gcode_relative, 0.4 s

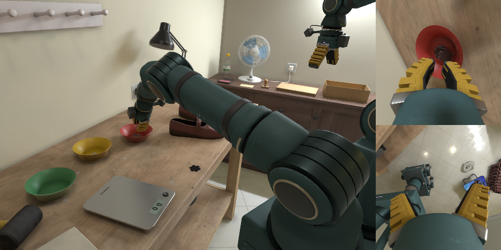R 350 -390 361, 0 0 -100, 0 -100 0, 87. L 811 86 84, 51 -6 -86, -85 10 -52, 17. Camera -79 550 536, 71 -57 -41, -62 -79 3

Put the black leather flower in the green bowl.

T1 G91 G1 X0.0 Y0.1 Z0.0
T2 G91 G1 X-77.4 Y-13.6 Z20.2 A0.4 B8.6 C2.9 S23.8
